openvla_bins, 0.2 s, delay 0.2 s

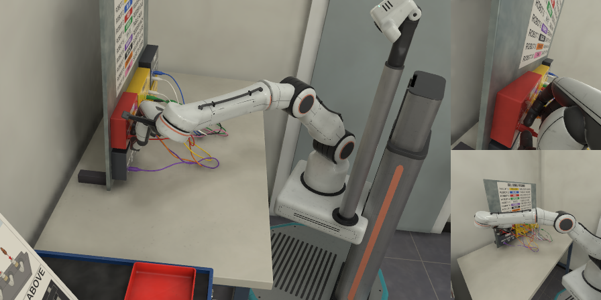R -272 -31 1378, -52 56 64, -3 -76 65, 0, tips 22 53 154, 26 83 158, 10 64 89, -14 61 79, -31 59 72. Base. Camera 918, 11 -83 -55

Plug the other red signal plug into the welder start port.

141 123 124 128 128 128 17 129 124 128 127 133 127 128 127 134 128 126 132 127 127 131 128 128 128
